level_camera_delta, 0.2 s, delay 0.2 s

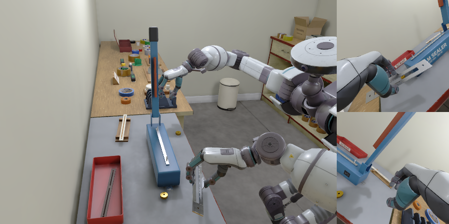R 4 561 1323, -29 95 -11, -90 -31 -32, 40, tips 21 28 153, 34 88 155, 9 88 154. L 120 601 714, -42 91 4, 90 42 -8, 31, tips 21 -31 153, 34 -82 154, 9 -82 154. Base. Camera 708, 1 45 89, 100 -3 0

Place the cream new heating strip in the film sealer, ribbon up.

R404503498503503490500t500500500i500500500m500500500 L499501500500500500485t502482495i499509497m500509497 B500500500
